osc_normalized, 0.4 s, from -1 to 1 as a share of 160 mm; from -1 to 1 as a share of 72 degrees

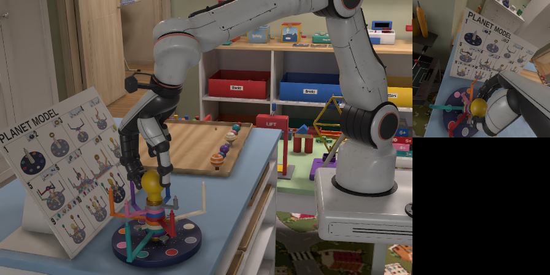R 545 357 155, -20 16 -97, 80 -54 -25, 45, tips 19 31 177, 34 97 178, 9 98 178, -15 61 79, -31 59 72. Base. Camera 268 1311 590, 16 -93 -33, -99 -16 -2

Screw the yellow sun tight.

[-0.015, -0.006, -0.005, -0.006, 0.001, -0.657, 0.55, 0.009, 0.006, 0.001, 0.000, 0.000, 0.000, 0.000, 0.000, 0.000, 0.000, 0.000, 0.000, 0.000, 0.000, 0.000, 0.000, 0.000, 0.000]
